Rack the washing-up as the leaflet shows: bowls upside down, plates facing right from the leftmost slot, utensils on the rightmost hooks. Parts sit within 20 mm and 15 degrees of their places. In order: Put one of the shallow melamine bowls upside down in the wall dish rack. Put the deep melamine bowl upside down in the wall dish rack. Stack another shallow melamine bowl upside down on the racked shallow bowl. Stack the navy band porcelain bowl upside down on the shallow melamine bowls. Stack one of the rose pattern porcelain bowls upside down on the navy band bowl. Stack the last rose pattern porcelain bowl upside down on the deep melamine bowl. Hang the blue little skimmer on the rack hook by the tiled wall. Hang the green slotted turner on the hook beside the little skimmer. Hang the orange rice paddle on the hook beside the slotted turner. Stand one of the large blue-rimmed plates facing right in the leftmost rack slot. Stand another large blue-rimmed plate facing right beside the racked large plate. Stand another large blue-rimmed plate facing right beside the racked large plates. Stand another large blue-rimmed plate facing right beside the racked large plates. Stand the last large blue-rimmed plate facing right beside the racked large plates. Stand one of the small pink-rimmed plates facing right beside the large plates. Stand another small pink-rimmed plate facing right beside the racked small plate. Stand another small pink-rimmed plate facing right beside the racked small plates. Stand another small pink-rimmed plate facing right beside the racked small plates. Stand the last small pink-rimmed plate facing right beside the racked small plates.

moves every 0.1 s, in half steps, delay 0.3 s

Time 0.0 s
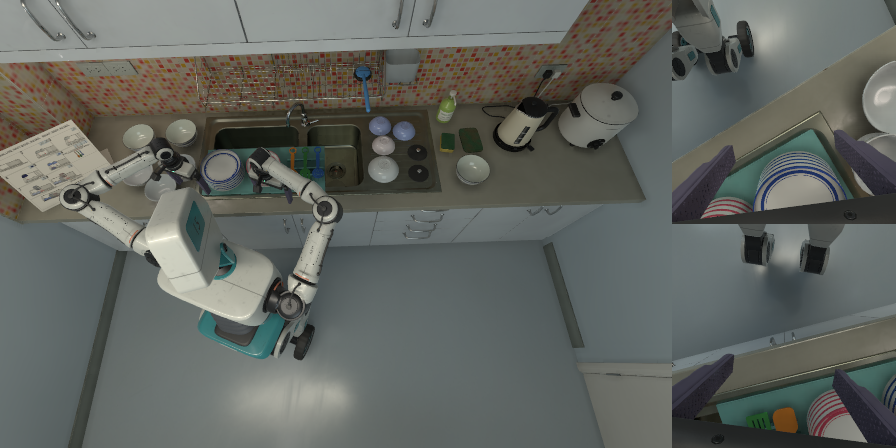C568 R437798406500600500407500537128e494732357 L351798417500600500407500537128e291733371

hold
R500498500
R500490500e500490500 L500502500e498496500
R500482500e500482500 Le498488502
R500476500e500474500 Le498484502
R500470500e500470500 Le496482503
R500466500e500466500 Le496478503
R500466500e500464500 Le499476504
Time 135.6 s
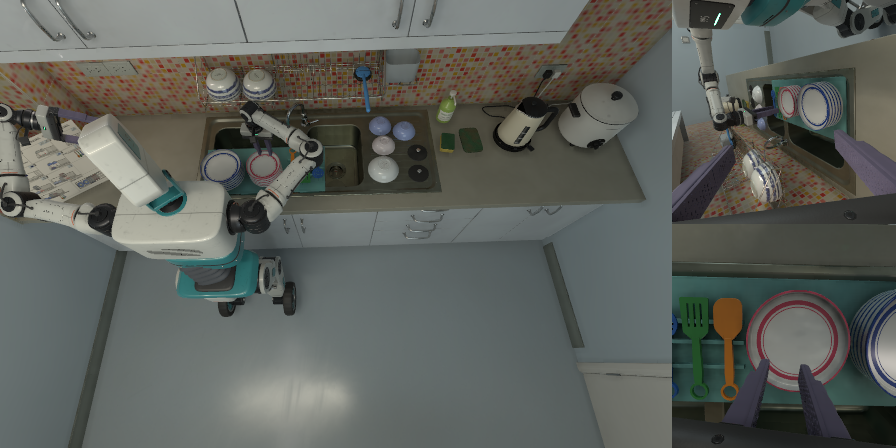C568 R419809466500600499400500510038e479745421 L285741443586550509450586495128e237739370

hold
R500500500
hold
B499500504
B498500510
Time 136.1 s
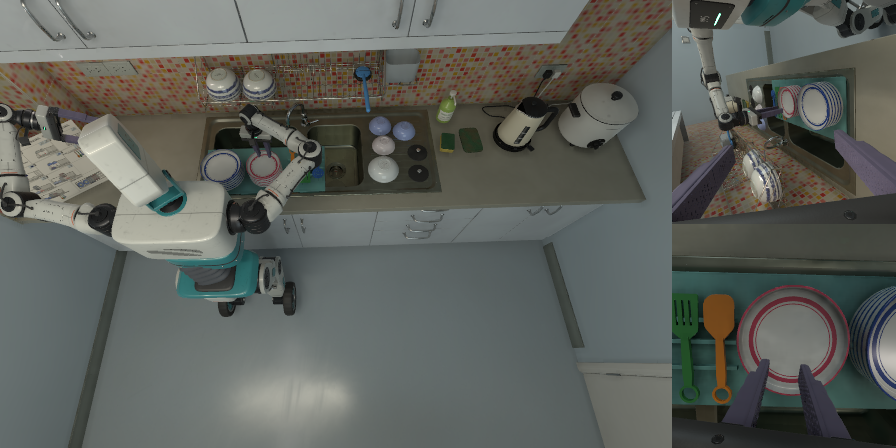C568 R417812467500600500400500510038e477747422 L285741443586550509450586495128e237739370

B497500518
B495500525
L498500498 B494500531
R498500498 B493500538
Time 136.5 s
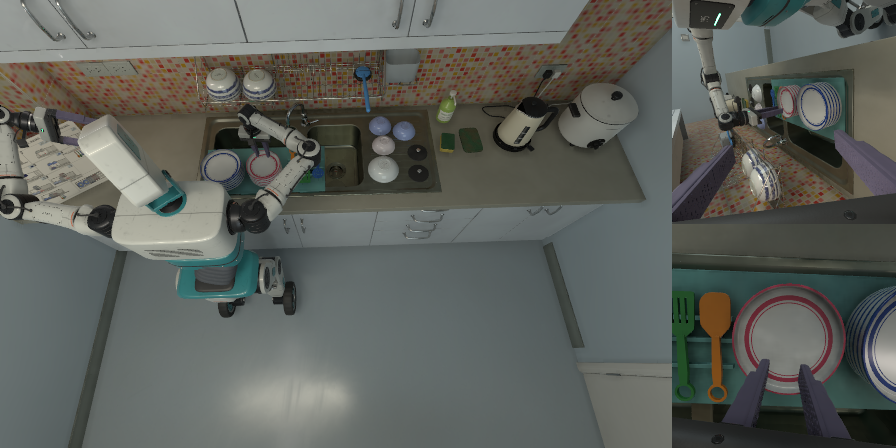C568 R415813467500600500400500508038e476747422 L283741441586550511450586494128e237739367

B492499544
B490499550
B489500556
L500500498 B489500561
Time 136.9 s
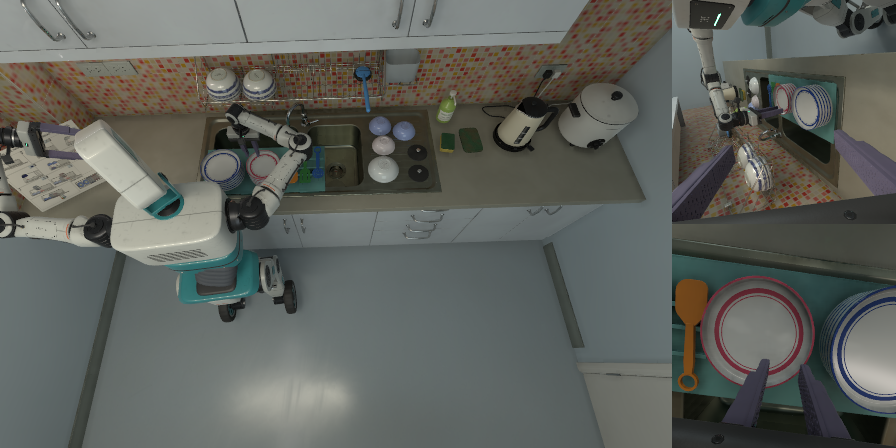C568 R401813468500600500400500497038e468747429 L273741428584550520451586489128e235739352

R498498500 B488499565
L500500500 B487499569
B486499573
B485499576
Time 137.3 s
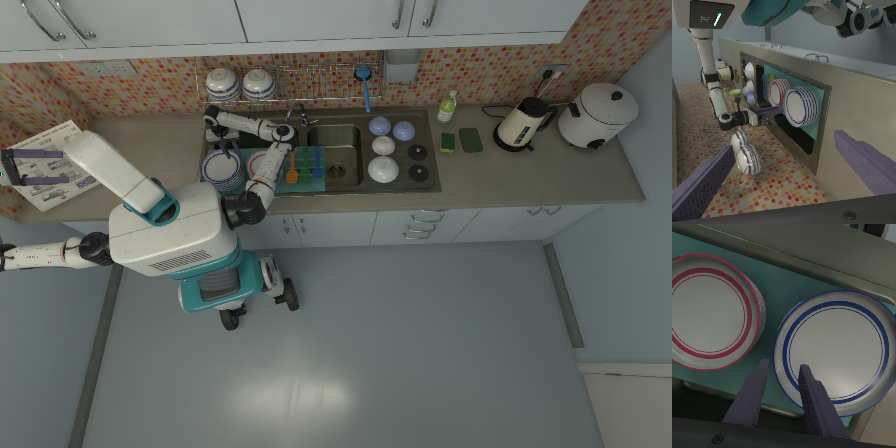C568 R379813466500600500402500479038e452747440 L260741403579550535454586480128e236739323

L500500498 B485499579
R500500500 B485499580
B485499581
B485499581
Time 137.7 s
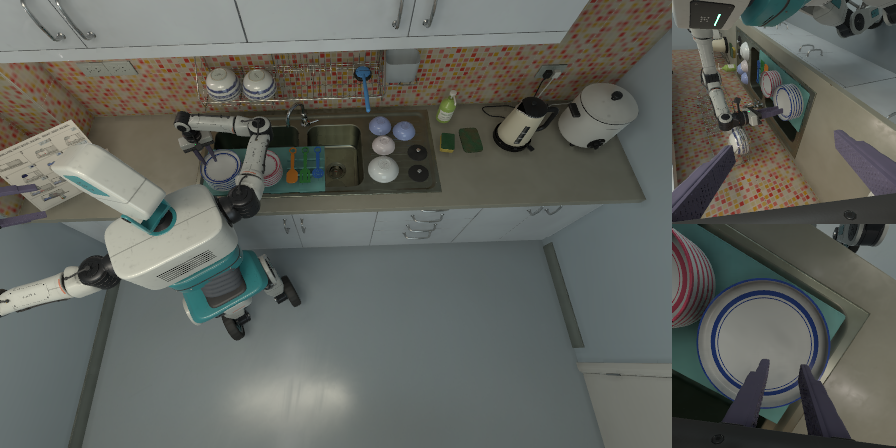C568 R352813458500600500410500457038e430747449 L250741369569550552460586470128e245739287

B485499581
B485499581
B485499579
B485499577
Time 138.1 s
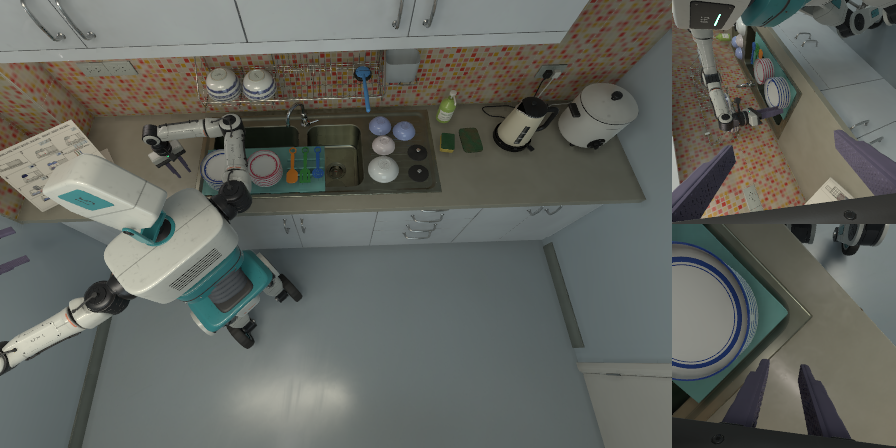C568 R324813442500600500423500436038e402747452 L249741330554550568469587461128e265739249

B486499574
B487499570
B487499566
B488499563
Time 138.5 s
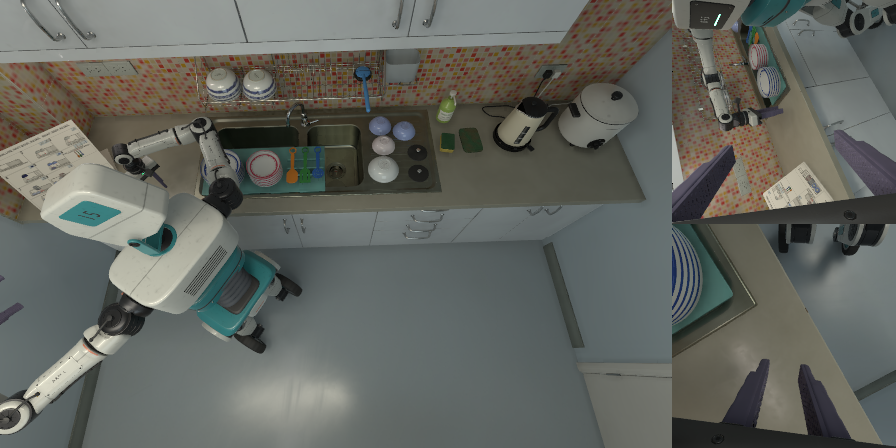C568 R303813420500600500441500419038e376747449 L257741294536550579479587454128e292739219

B489499558
B490499552
L498500502 B491500546
B493500540
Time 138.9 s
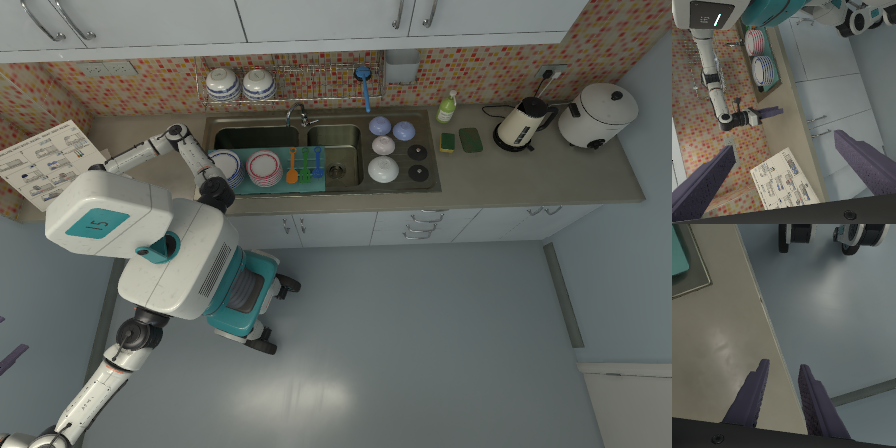C568 R290812399500600500459500409038e354747442 L270741265519550584489587451128e321739199

R500500502 B494500534
L498500502 B495500527
B496500520
B498500513
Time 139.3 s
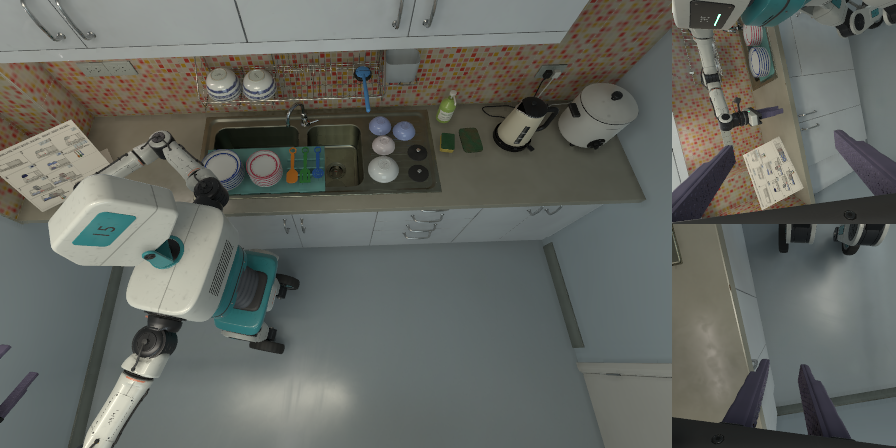C568 R283812383500600500472500404038e340747434 L282741248507550586496587450128e343739189

R500502502 L498500502
B496500496
B488500486
B478500475
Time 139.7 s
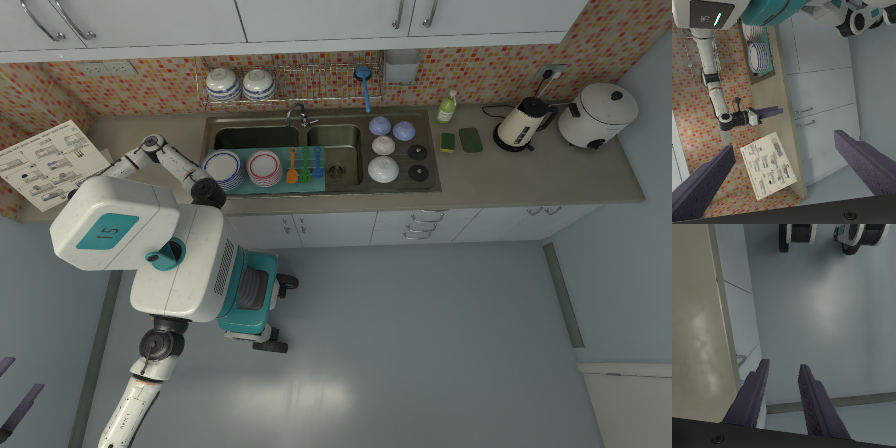C568 R281812377500600500477500403038e335747430 L287741242502550586498587450128e353739185

R504496501 L504498501 B469501464
B461502454
B454502445
R502500500500502500500 B447503438
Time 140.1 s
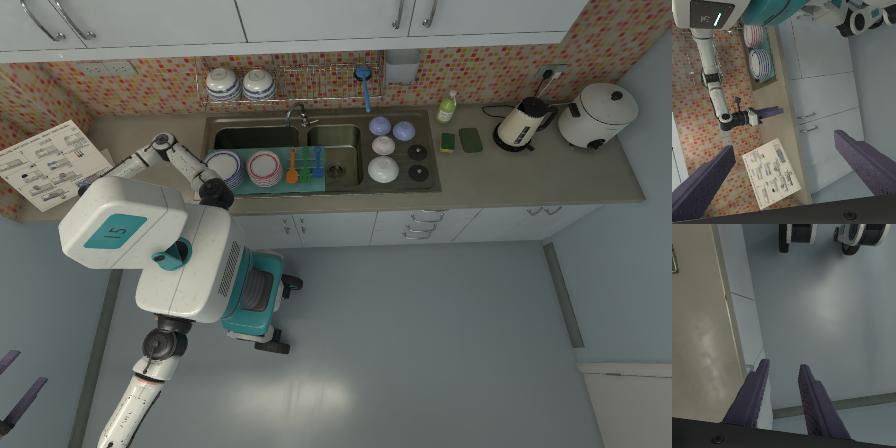C568 R292813382500600500471500404038e344747432 L290741248508550586496587450128e353739187

L502500502 B442504432
B439504427
R502498500 L500500500 B437504424
B436505424
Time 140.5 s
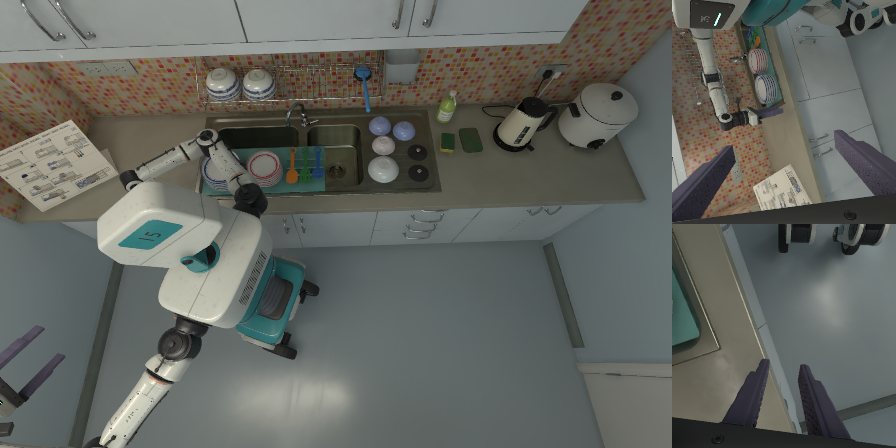C568 R326813396500600500454500411038e384747435 L300741264523550583487586452128e351739192

L500498500500500500500 B437505425
B439504428
L498502498 B443503432
B448503438
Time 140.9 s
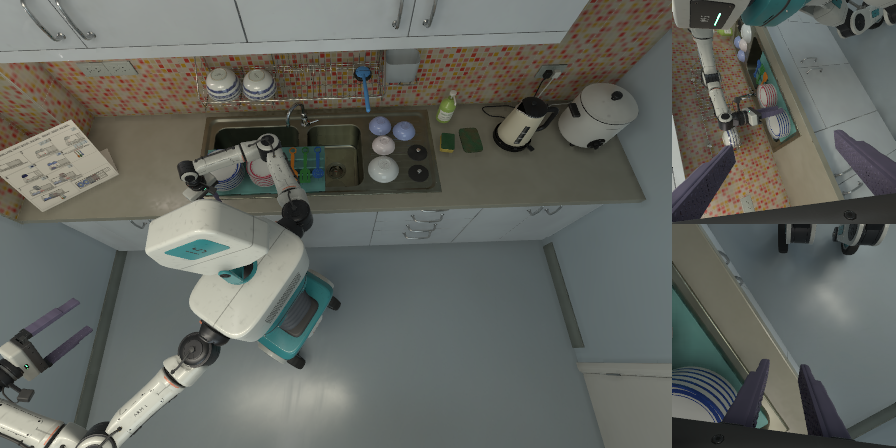C568 R375813404500600500435500424038e439747429 L318741282542550576476586456128e351739199

R498502500 B454503445
B461502453
B470501463
R498500500 L498500500 B479500474
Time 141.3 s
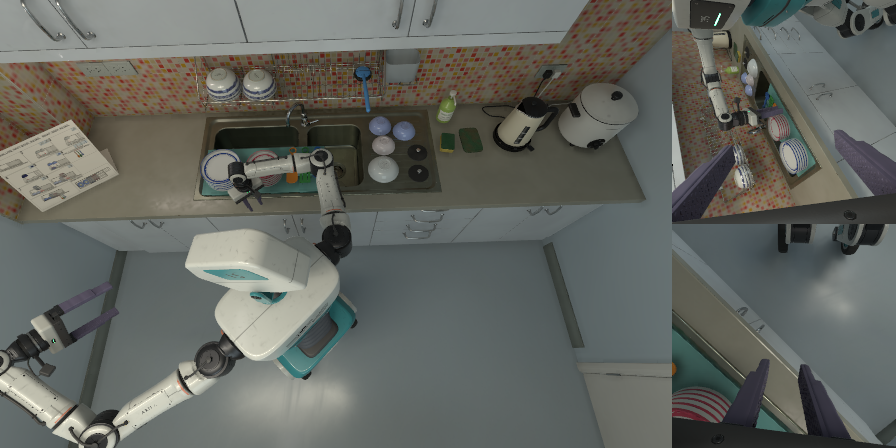C568 R417812401500600500421500439038e487747411 L337741293556550565467586462128e352739206

B488500486
R496500501 L496502499
hold
R498502500
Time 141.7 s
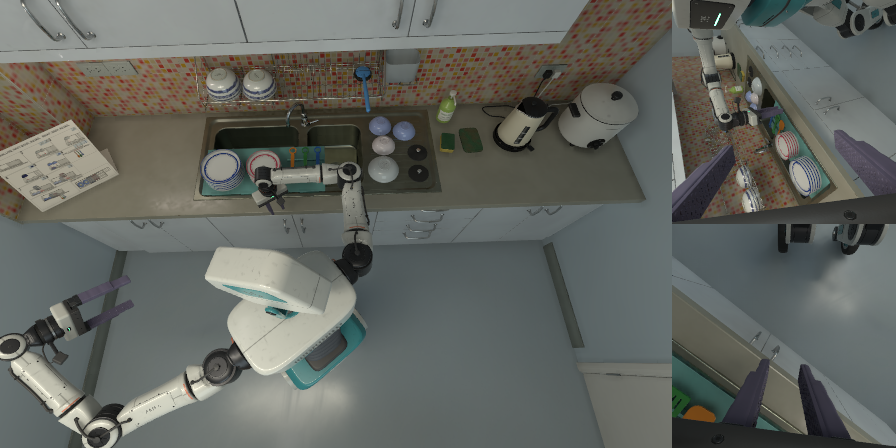C568 R438812396500600500415500448038e512747398 L347741297563550559463586465128e353739210

R500500500500498500500
hold
hold
L500500500
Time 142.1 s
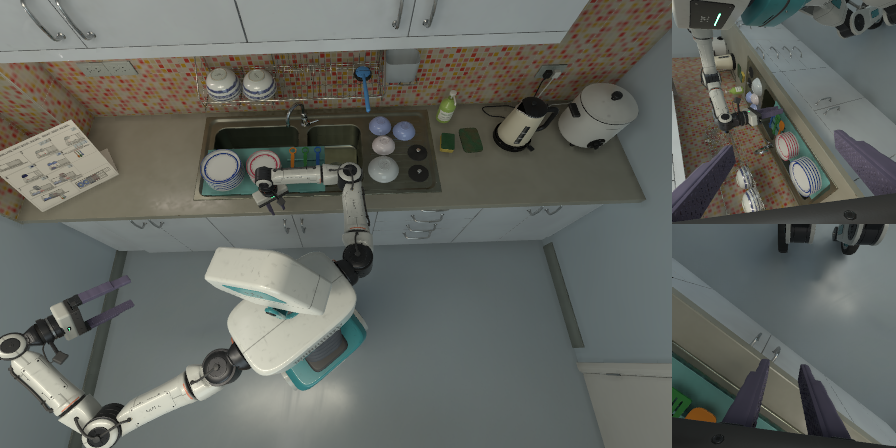C568 R437813396500600500415500448038e513747397 L347741297563550559463586466128e353739210

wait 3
B502500498
B509500491
B520500479
L499502506 B532499467
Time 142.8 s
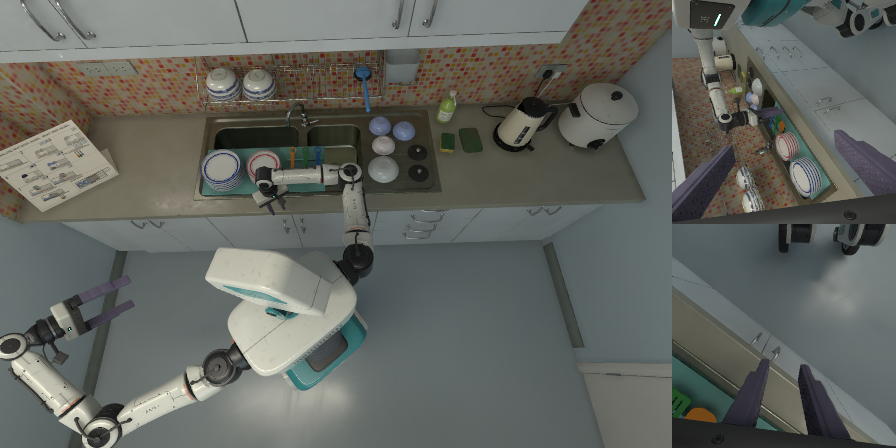C568 R438812396500600500415500447038e513747397 L347741297563550559463586466128e353739210

R501504504 B542498457
B550498448
L501500504 B557497441
B561496436
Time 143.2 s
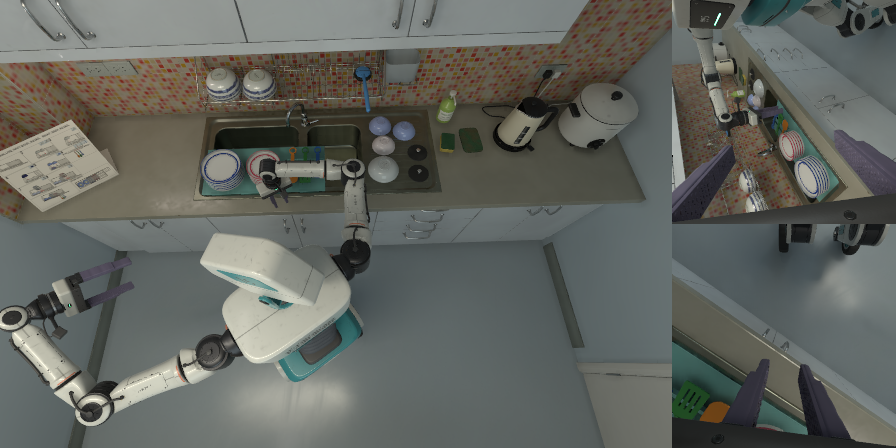C568 R441812407500600500411500454038e515747401 L343741315567550554461587469128e345739224

B563496434
R502500502 B563496434
B561496437
B556497441
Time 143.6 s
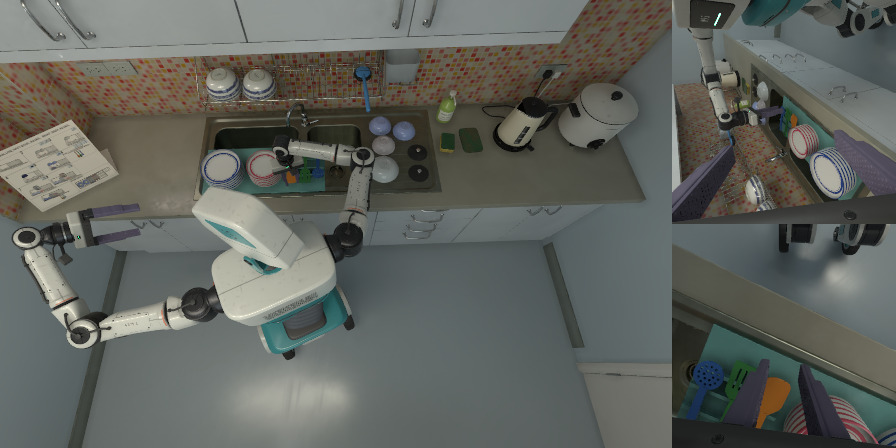C568 R453813434500600500404500471038e524747413 L339741362576550541456587476128e325739269

B549498448
B541498457
B531499467
L499500496 B521499478
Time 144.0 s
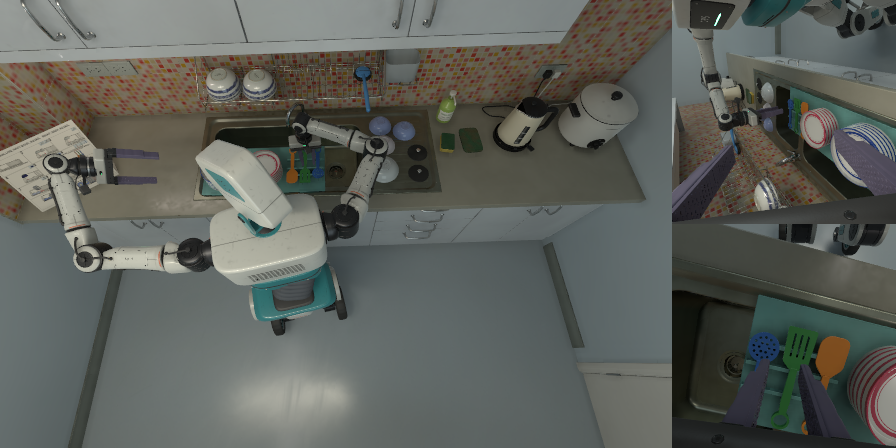C568 R470813458500600500400500490038e537747424 L345741410583550525452586485128e313739323

R497498496 B509500490
L497498494
hold
hold
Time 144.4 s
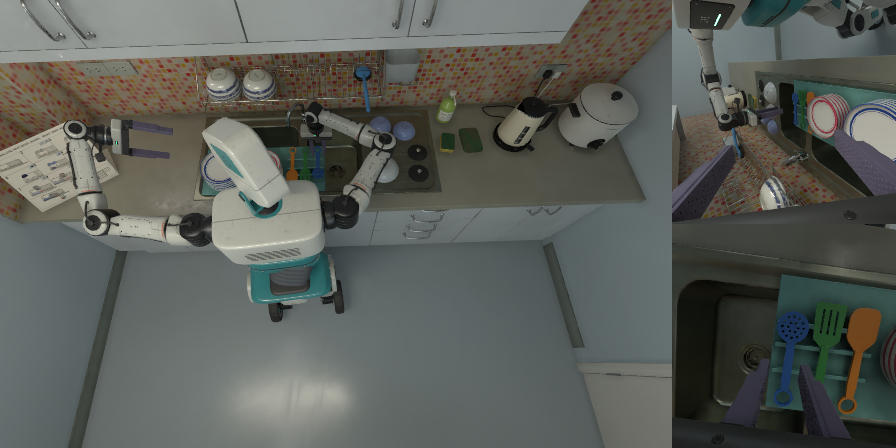C568 R480813468500600500400500499038e544747429 L351741431585550517451586490128e311739352

hold
hold
hold
R497518505
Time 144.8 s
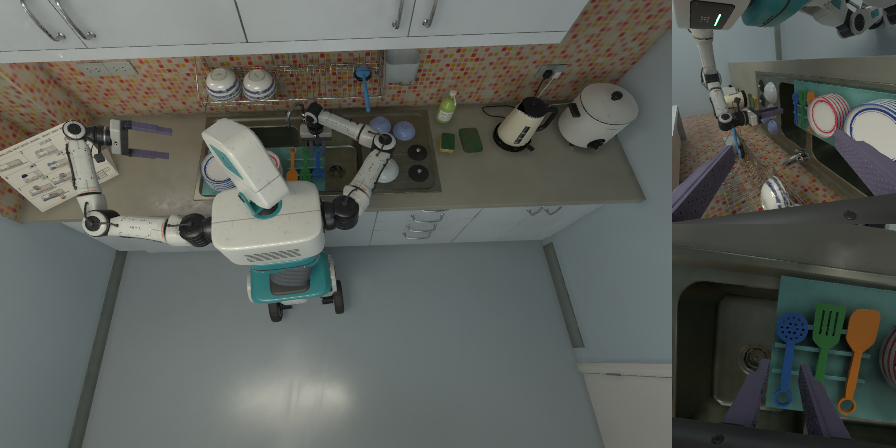C568 R480812468500600500400500499038e544747429 L350741430585550518451586490128e311739352

R493542509
R490568514500498500500
R489584518
R492582514502498500500
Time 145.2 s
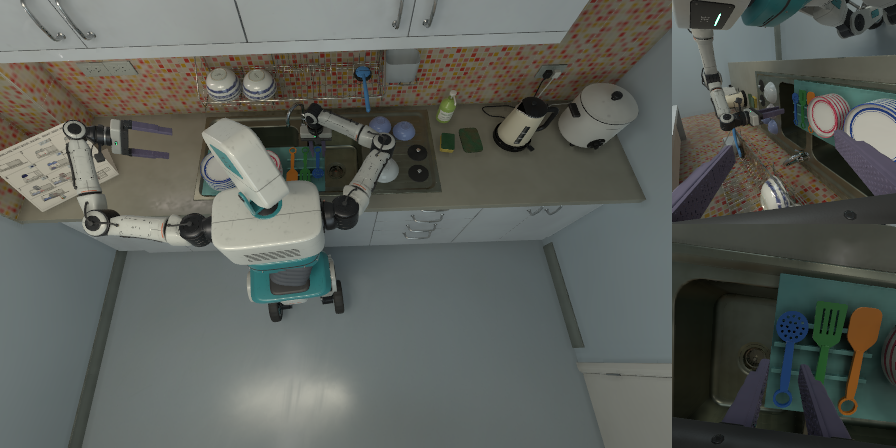C568 R479815468500600500400500499038e544748429 L350741430585550518451586490128e311739353

R497566505502498500462
R498544502
R500524500
R500512500
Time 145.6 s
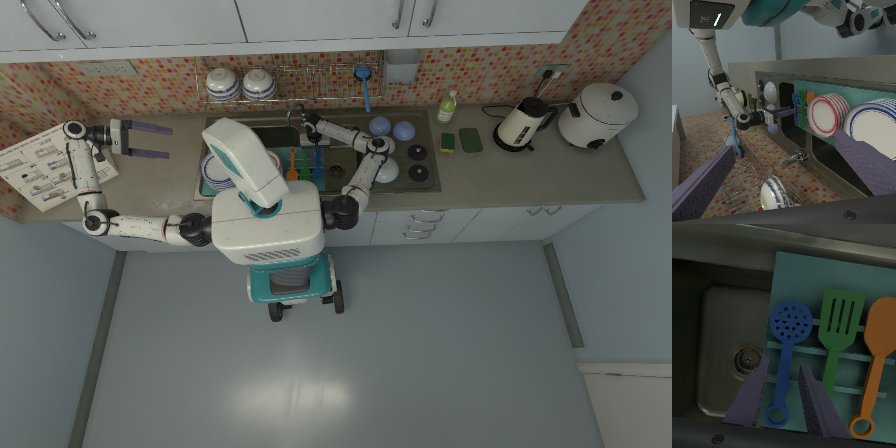C568 R477833471500600500400500498038e539756430 L350741430585550518451586490128e311739353

hold
hold
hold
R500496500
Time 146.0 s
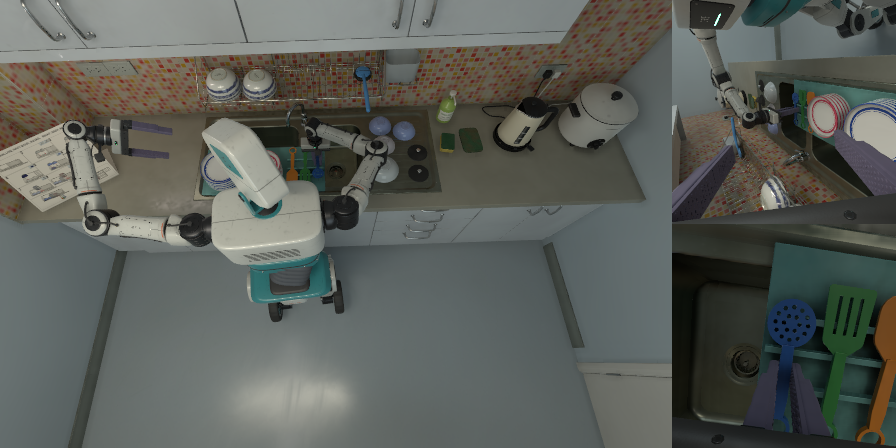C568 R477837471500600500400500498015e539759430 L350741430585550518451586490128e311739353

R500486500e504486501
R505468503502500500500
R509454505504500499500
R522446512514500502500
R540446520525500502500
R558448529535500500500
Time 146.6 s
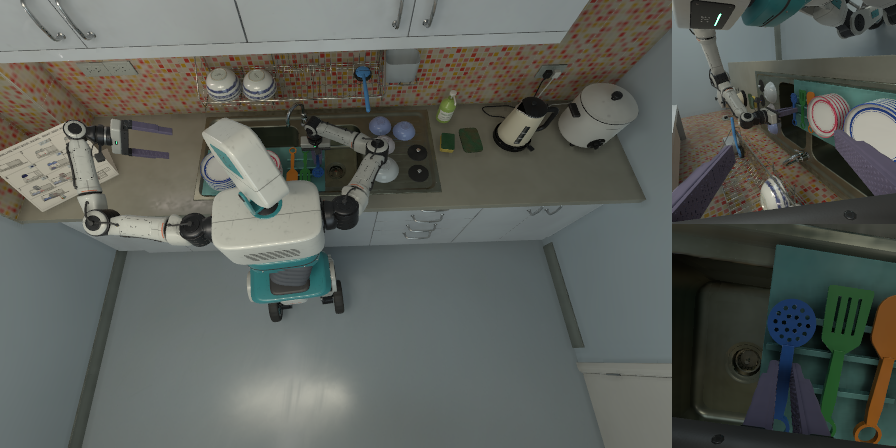C568 R478834472500600501400500497015e540756430 L350741430585550518451586490128e311740353

R571450536543500501500
R576450540547500500500
R577452544547500500500
R574460552547500502500e562492435
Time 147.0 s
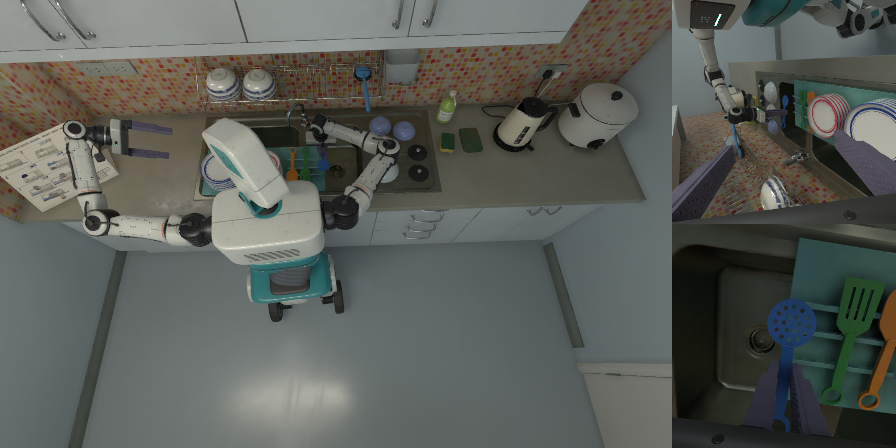C568 R486822476500598519400500497015e551751424 L350741430585550518451587490128e311739353

R569470561549500502500e552494438
R562480577549500502500
R554488592549500502500
R548494599551500499500
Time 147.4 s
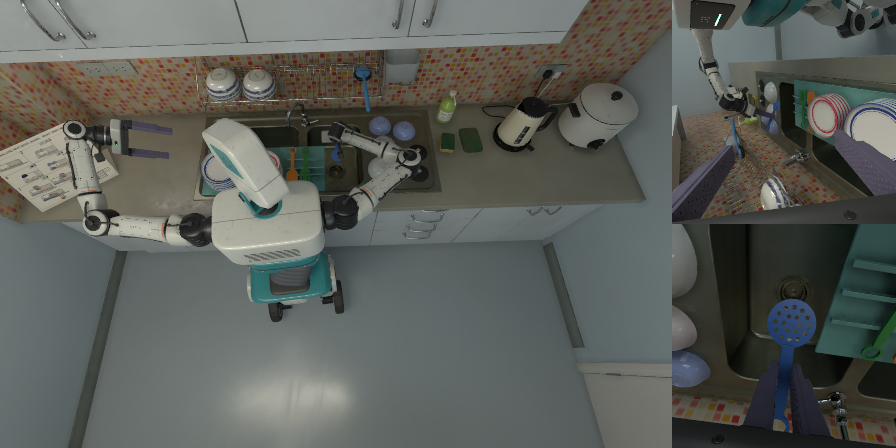C568 R503812486499585553400500498015e567749410 L350741430585550518451587490128e311739353

R540498605551500499500
R527500609551500501500
R519500610549500502500
R511500600545500502500e454564530
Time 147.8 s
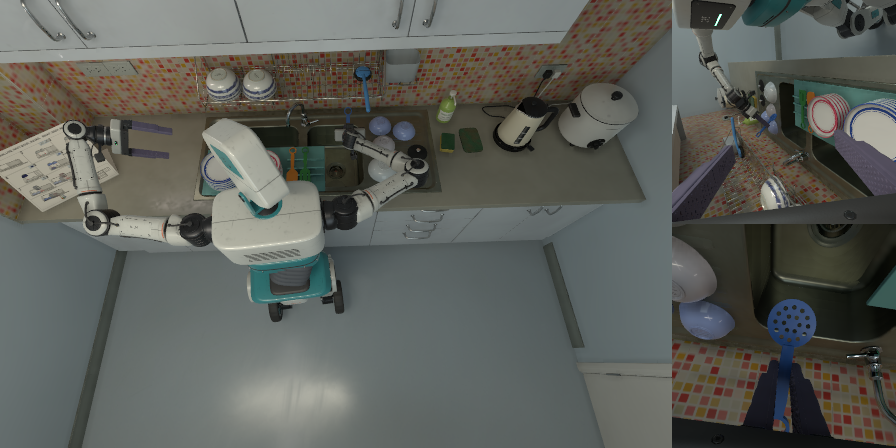C568 R516808506498559580400500497015e572752403 L350741430585550518451586490128e311740353

R509500586539502501500e448562529
R507502562529502501500e455552522
R502504536516500501500
R501502518508500501500
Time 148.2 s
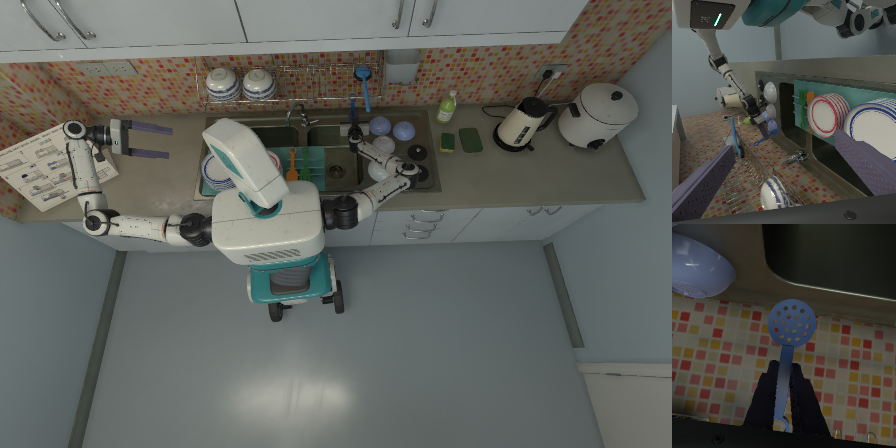C568 R520808529497527596400500497015e565765408 L350741430585550518451586490128e311739353

hold
R500500500
hold
R500500502
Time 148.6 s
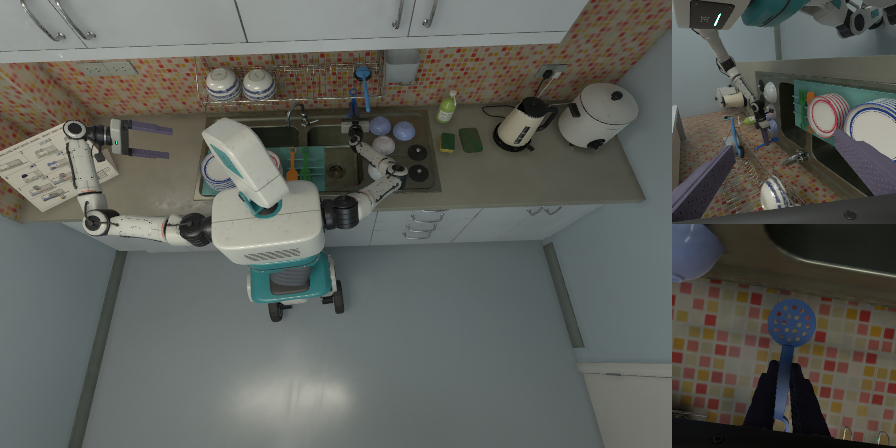C568 R521808539497512599400500497015e558772411 L350741430585550518451586490128e311739353

R500498512
R500496526502502502500
R500490535
R498484535502500500500
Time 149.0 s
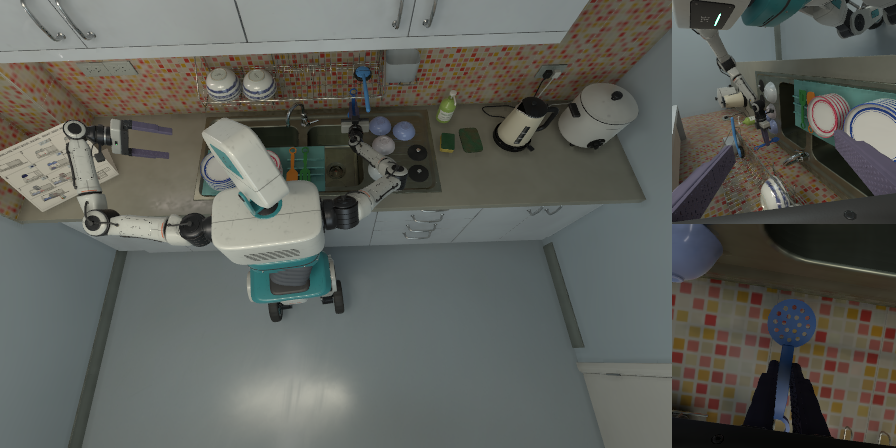C568 R521808539497512599400500497015e558773411 L350741430585550518451586490128e311739353

R498474527502500500500
R499470518502500500500
R499472518502500500500
R499480520502500502500
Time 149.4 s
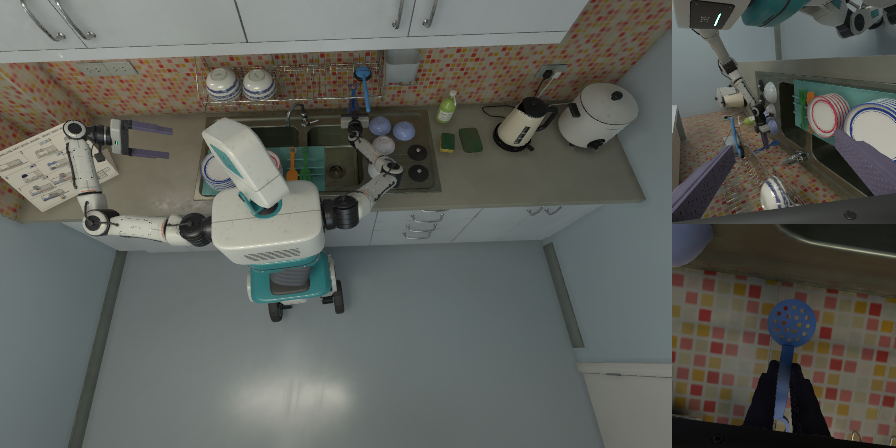C568 R521806546498511599400500498015e553773415 L350741430585550518451586490128e311739353

R500490524
R500498526502500500500
R498504525504500499500e472506517
R499508520506500499500
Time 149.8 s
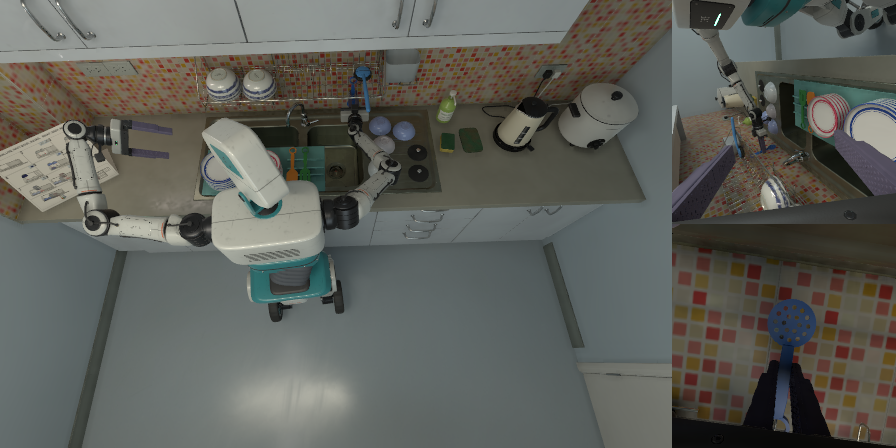C568 R521800550498509600400500498015e551772417 L350741430585550518451586490128e311739353

R501512516506500501500
R500518510506500501521
R501516504506500499500
R500512502504500499500
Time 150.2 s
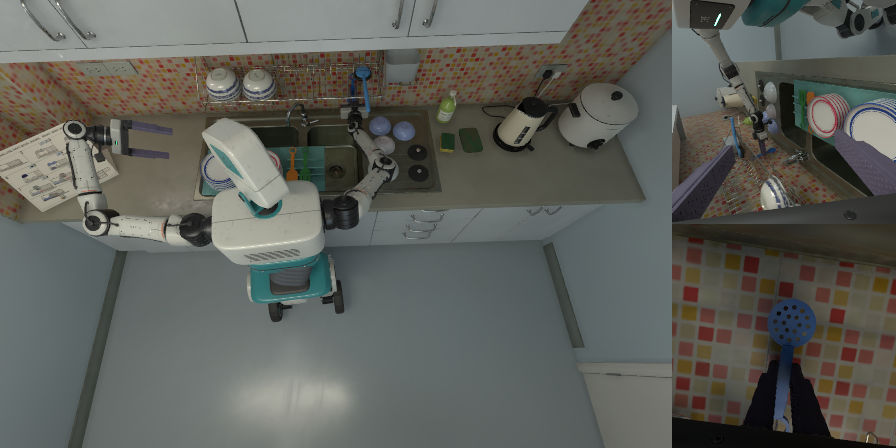C568 R521801556497506600400500497015e546773420 L350741430585550518451586490128e311739353

hold
R500502500
hold
hold
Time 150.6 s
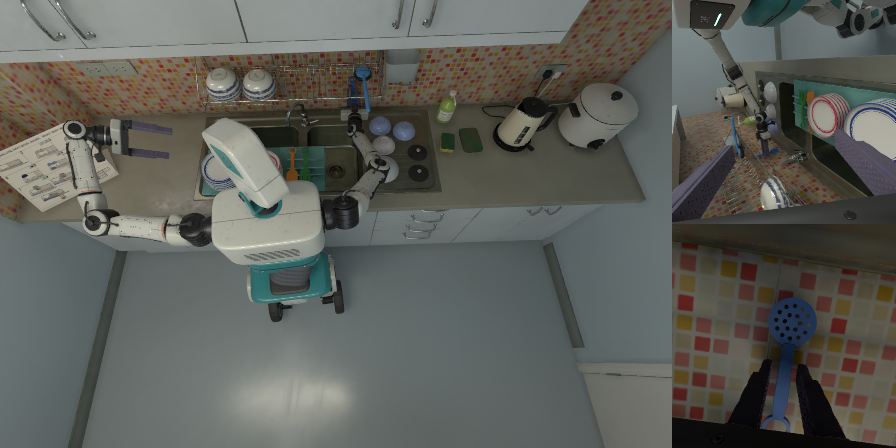C568 R521804557497502600400500497036e541777421 L350741430585550518451586490128e311739353

hold
R500498490
R500500478
R503500461
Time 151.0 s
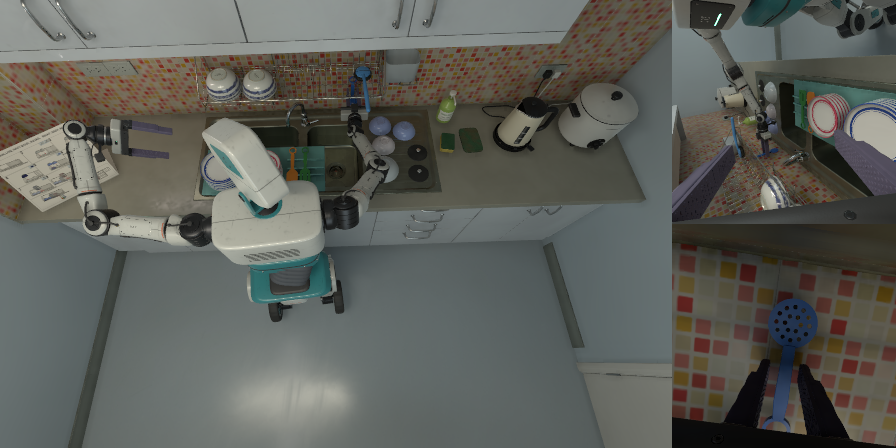C568 R521804557497502600400500497036e541777421 L350741430585550518451586490128e311739353

R501500445498500500500
R502500427490500500500
R503504410480500499500e579462454
R503508400469500499500e579440454
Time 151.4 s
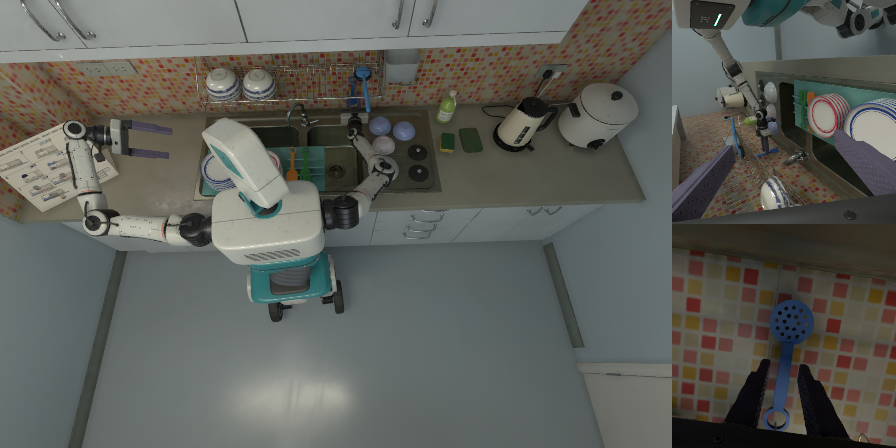C568 R521804550498502600400500498036e546778418 L350741430585550518451586490128e311739353

R500508396461500499500e570432458
R492512396457500499500e555434464
R481514400455500500503e538440475
R460514411453500500500
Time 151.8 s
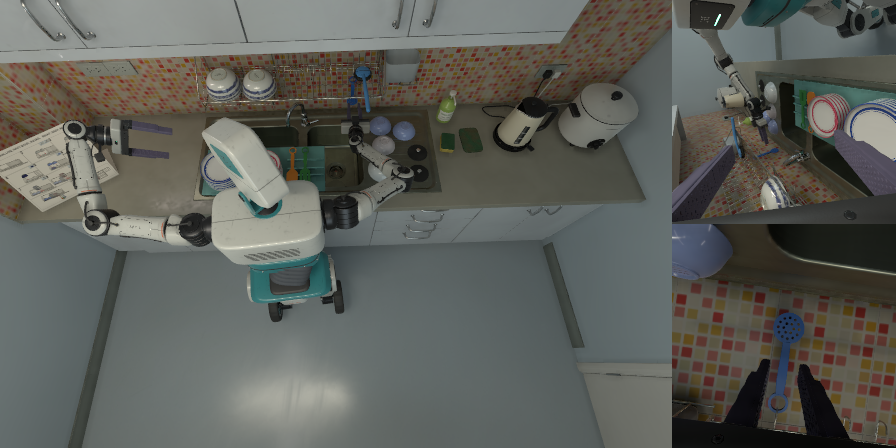C568 R522805530498520598400500498036e563770407 L350741430585550518451587490128e311739353

R440514421451500500500
R423514430449498499500
R412512436449498499500
R406510437451500498500e445484568
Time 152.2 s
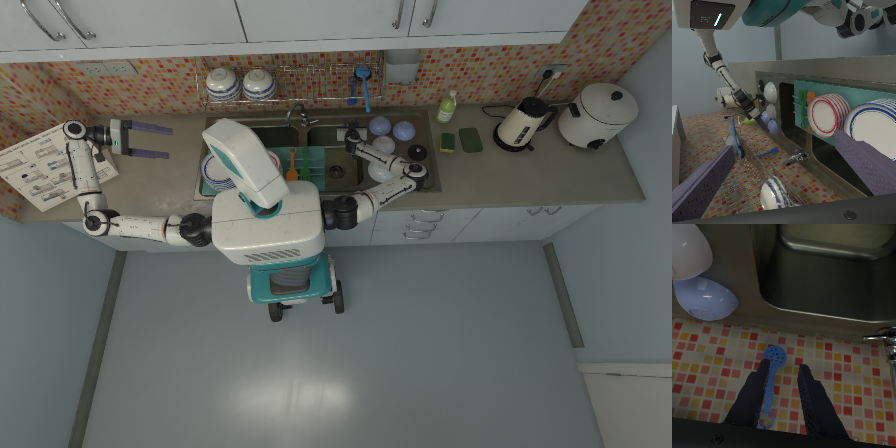C568 R515808509499552585400499499038e571757402 L350741430585550518451586490128e311740353

R406510437451500498500e437482570
R408508437449500501500
R408506437449502501500
R408504435451500498500
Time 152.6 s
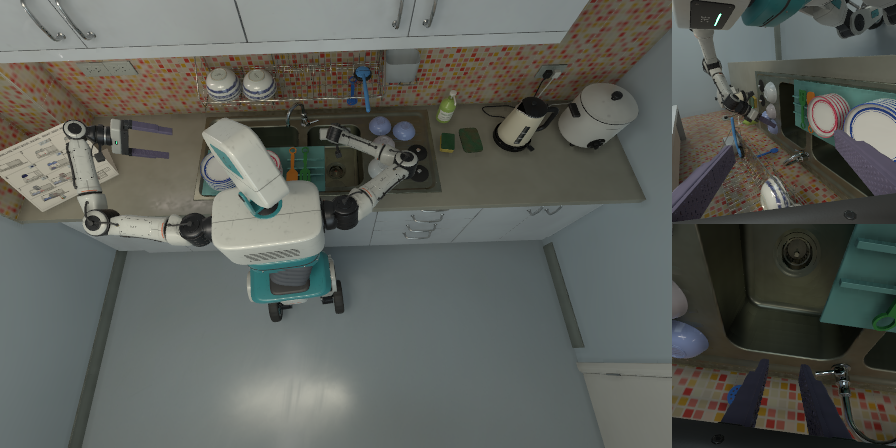C568 R499810496499577564400500498039e563754413 L350741430585550518451586490128e311739353

R410504434453500498500
R417504441457500499500
R428502449464500500500
R451500464474500500500
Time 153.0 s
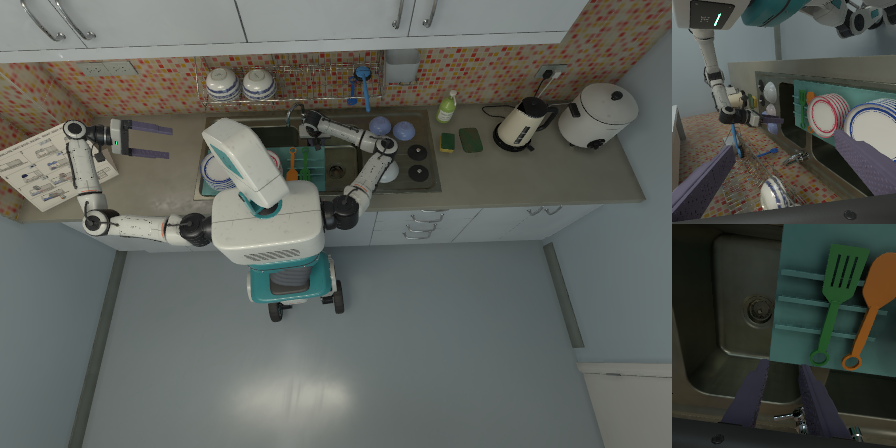C568 R476812480499596527400500498039e546752427 L350741430585550518451586490128e311739353

R470500479484500501500e466492512
R486500490492500501500e487496504
Re498502500
R500502500
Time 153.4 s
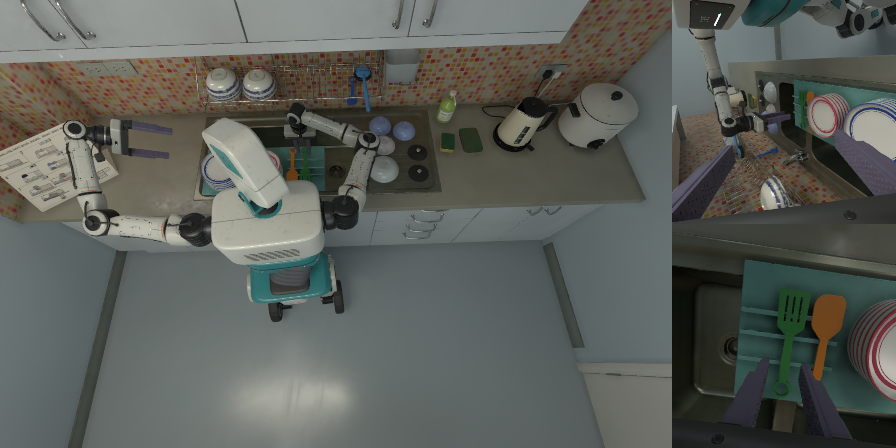C568 R462812470500600502400500499039e530752434 L350741430585550518451586490128e311739353

hold
R500504500
R501518504
R501540508
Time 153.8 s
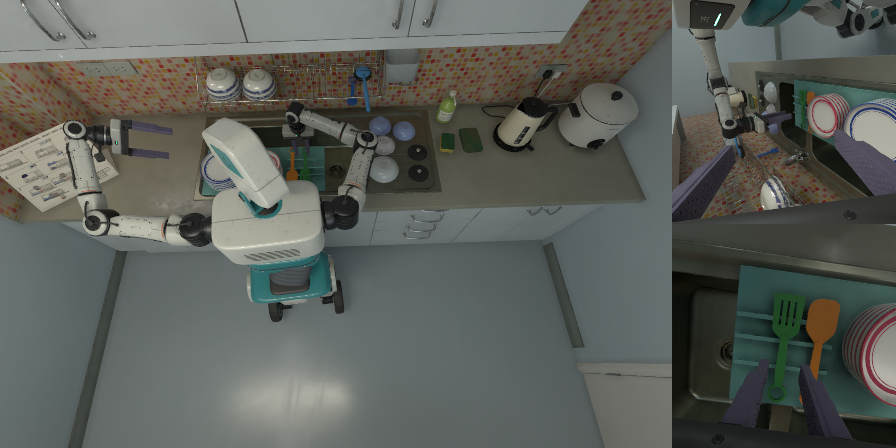C568 R461812469500600500400500499039e528752435 L350741430585550518451586490128e311739353

R502568510
R502586512500498500500
R503582508
R501564504500500500461
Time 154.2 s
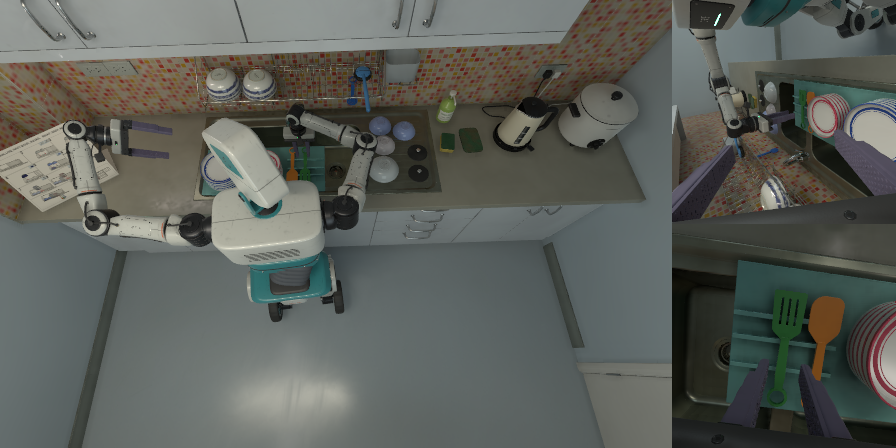C568 R461819470500600500400500499039e528754434 L350741430585550518451586490128e311739353

R500542502e494512499
R500526500
R500510502
hold
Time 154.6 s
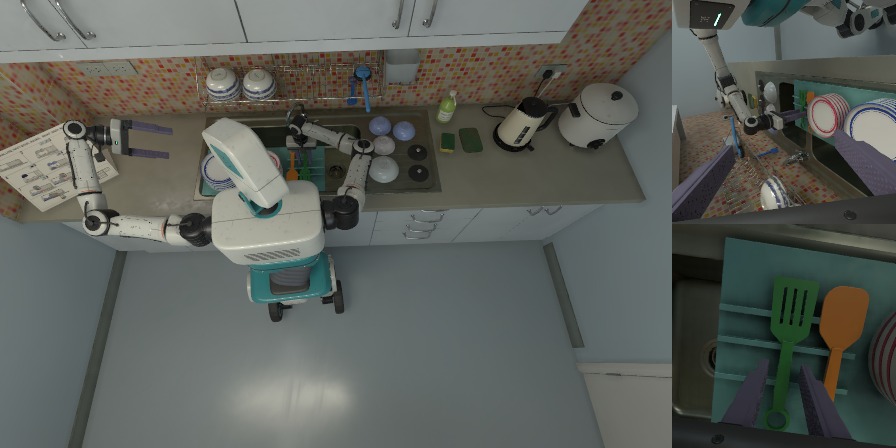C568 R462835471500600499400500498039e526762433 L350741430585550518451586490128e311739353

hold
hold
hold
hold
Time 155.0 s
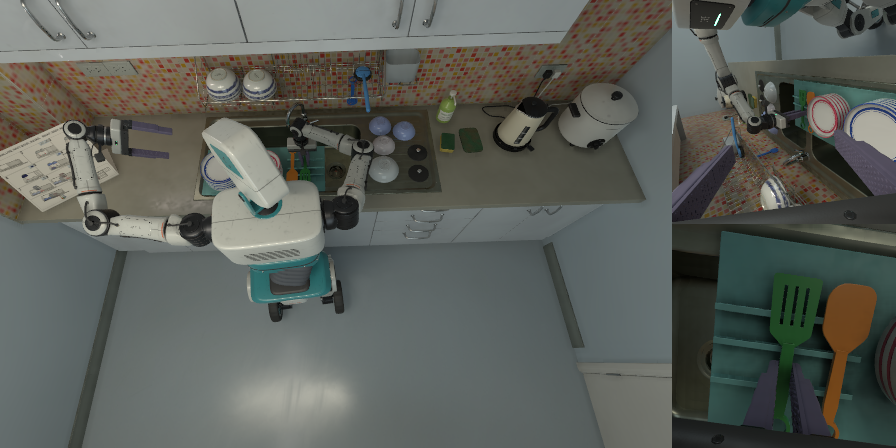C568 R462837472500600500400500498015e526763433 L350741430585550518451586490128e311739353

hold
R500492500
R500482500
R502468502502500500500
R509456505506500499500
R524448512514500500500
R540446520524500500500
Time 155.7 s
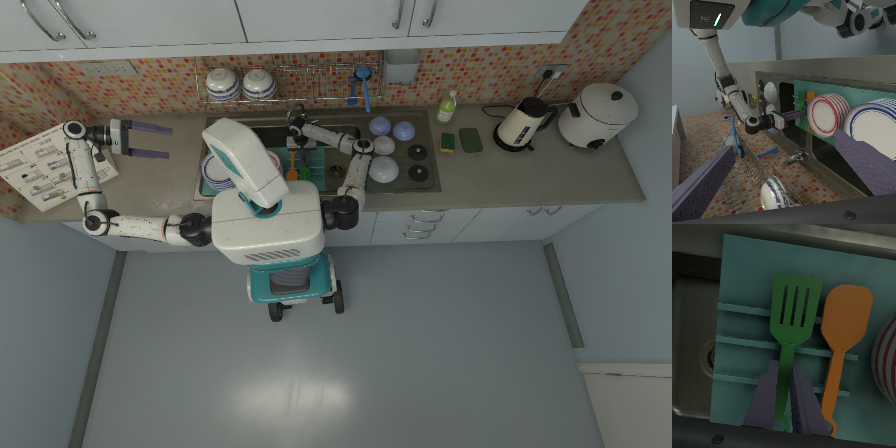C568 R462835472500600500400500498015e526762433 L350741430585550518451586490128e311739353

R558448529535500500500
R569450537543500501500
R574452540545500502500
R576452542547500500500e583482451
